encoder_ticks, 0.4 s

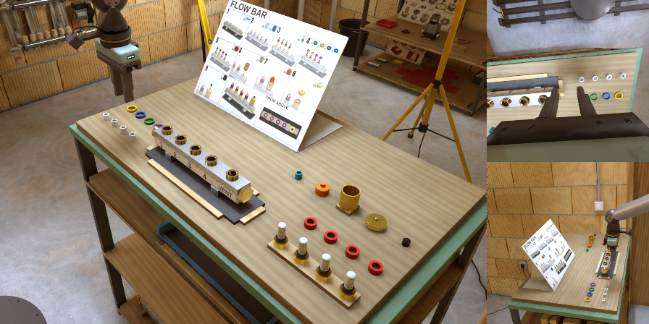R joints 48 27 27 92 -13 64 -18, 506 -253 186, -1 0 -100, -1 100 0, 32. Torso joints 541. Base. Camera 91 -1108 668, 55 59 -59, 74 -67 2
2597,2355,2355,3098,1895,2779,1839,32,541,0,0,2048

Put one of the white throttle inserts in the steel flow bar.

2553,2398,2347,3083,1877,2752,1881,32,541,0,0,2048
